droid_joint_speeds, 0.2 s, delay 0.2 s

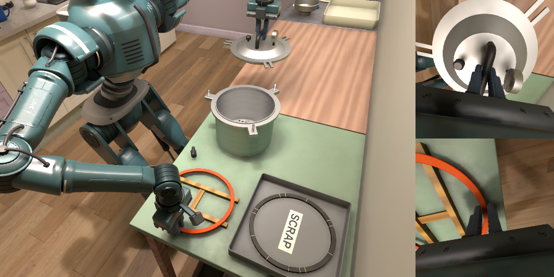R joints 78 68 -105 105 -102 67 -140, 403 -352 788, 0 -1 -100, -1 -100 1, 12. L joints 108 74 -94 112 100 -100 -51, 391 353 1029, -1 0 -100, 100 1 -1, 14. Torso joints 376. Base. Camera 671 -633 1486, -34 63 -70, 90 44 -5

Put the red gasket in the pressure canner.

[0.09, 0.07, 0.07, 0.09, 0.06, 0.15, -0.01, 1.00, 0.00, 0.00, 0.00, 0.00, 0.00, 0.00, 0.00, 1.00, 0.000, 0.000, 0.000, 0.00]
